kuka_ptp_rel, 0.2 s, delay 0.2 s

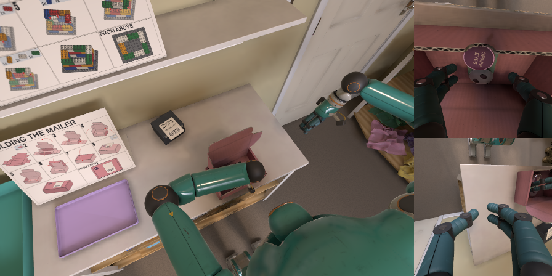R joints 49 82 -32 105 105 -85 -58, 420 -320 160, -2 34 -94, -2 94 34, 15, tips 0 -17 146, 12 15 146, -12 15 146. L joints 81 33 -82 114 52 -87 11, 406 14 34, 34 1 -94, -2 100 1, 92, tips 0 55 146, 12 -54 146, -12 -54 146. Torso joints 474. Base. Camera 169 238 891, 45 -19 -87, -41 -91 -1

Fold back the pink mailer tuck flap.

R: PTP_REL {A1 -0.44, A2 -3.89, A3 1.75, A4 -5.44, A5 7.30, A6 0.62, A7 0.62}
R: GRIP(45.0)
R: SET_thumb({thumb_x 0.0, thumb_y -15.0, thumb_z 0.0})
R: SET_index({index_x 0.0, index_y 15.4, index_z 0.0})
R: SET_middle({middle_x 0.0, middle_y 14.9, middle_z 0.0})
L: PTP_REL {A1 -0.92, A2 -0.83, A3 -0.82, A4 -0.92, A5 -1.35, A6 0.60, A7 0.20}
L: GRIP(91.9)
